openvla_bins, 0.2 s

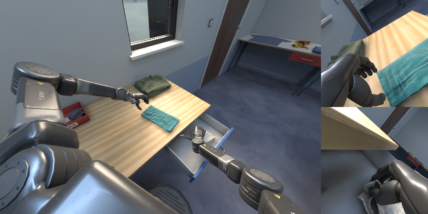R 275 202 843, 15 38 91, 36 -88 30, 0, tips 17 45 122, 22 60 125, 4 59 124, -13 55 122, -27 57 109. L -121 -11 780, 21 64 74, -63 67 -40, 52, tips 15 -13 124, 21 -80 125, 4 -80 125, -13 -80 121, -27 -83 109. Base. Head 28 45. Camera 1441, 0 -69 -72

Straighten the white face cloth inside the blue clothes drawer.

130 129 127 115 125 131 0 128 124 131 128 130 129 128 128 128 128 128 128 128 128 128 128 128 128 128 128 128 139 128 128 128 128 128 128 128 128 128 128 128 128 128 128 128 128 128 128 128 128
